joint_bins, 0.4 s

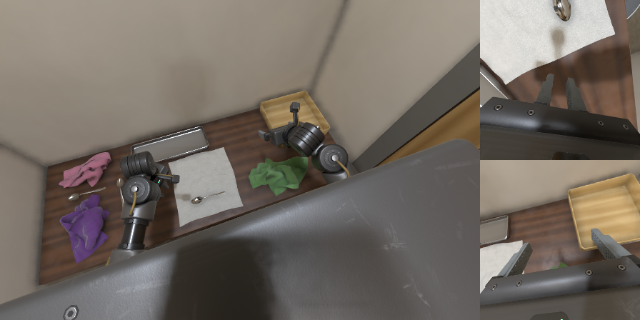R joints -8 19 -5 119 -16 -63 33, 493 -300 188, 72 0 -70, -1 -100 0, 110. L joints 9 0 -20 92 17 -101 54, 450 159 77, 0 -1 -100, -77 64 0, 24. Torso joints 944. Base. Camera 110 -22 820, 43 -16 -89, -34 -94 0

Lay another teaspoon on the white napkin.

128 128 128 128 128 128 128 255 134 128 167 119 102 131 64 56 128 128 128 128
